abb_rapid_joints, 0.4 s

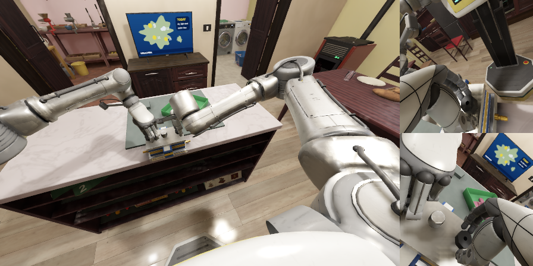R joints 83 51 -90 129 43 -79 102, 594 -75 116, 0 -1 -100, 100 4 0, 41, tips 14 22 134, 26 79 135, 7 79 135, -11 46 63. L joints 79 39 -67 86 122 -88 -82, 598 62 115, 1 0 -100, 81 59 1, 40, tips 14 -23 134, 26 -80 135, 7 -79 134, -11 -45 64. Torso joints 721. Base. Head -19 46. Camera 135 -26 561, 66 -22 -72, -32 -95 0
T_ROB_R: MoveAbsJ [83.0,51.1,-90.2,128.5,43.3,-78.9,101.9], vmax, fine, tool0;
T_ROB_R: g_MoveTo 40.5;
T_ROB_R: Set_thumb [14.0,22.3,133.7];
T_ROB_R: Set_index [25.9,79.3,135.2];
T_ROB_R: Set_middle [6.8,78.8,134.7];
T_ROB_R: Set_ring [-10.7,46.0,63.0];
T_ROB_L: MoveAbsJ [79.2,39.3,-66.9,85.9,122.4,-87.6,-82.4], vmax, fine, tool0;
T_ROB_L: g_MoveTo 40.3;
T_ROB_L: Set_thumb [14.1,-22.9,133.7];
T_ROB_L: Set_index [25.5,-79.7,134.7];
T_ROB_L: Set_middle [6.5,-79.1,134.3];
T_ROB_L: Set_ring [-10.6,-45.4,63.6];
Set_torso [721.4];
Set_base [0.0,0.0,0.0];
Set_head [-18.6,45.7];

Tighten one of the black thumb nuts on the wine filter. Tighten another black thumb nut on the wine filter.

T_ROB_R: MoveAbsJ [87.0,60.0,-96.7,123.7,56.4,-37.8,48.0], vmax, fine, tool0;
T_ROB_R: g_MoveTo 42.6;
T_ROB_R: Set_thumb [13.4,21.2,133.7];
T_ROB_R: Set_index [25.8,80.2,135.2];
T_ROB_R: Set_middle [6.8,80.6,134.7];
T_ROB_R: Set_ring [-10.6,43.4,71.0];
T_ROB_L: MoveAbsJ [76.5,52.8,-72.1,107.1,106.8,-53.7,-32.7], vmax, fine, tool0;
T_ROB_L: g_MoveTo 42.7;
T_ROB_L: Set_thumb [13.8,-21.6,133.7];
T_ROB_L: Set_index [25.5,-80.7,135.7];
T_ROB_L: Set_middle [6.6,-80.7,135.4];
T_ROB_L: Set_ring [-10.6,-43.5,71.1];
Set_torso [724.9];
Set_base [-0.1,0.0,0.0];
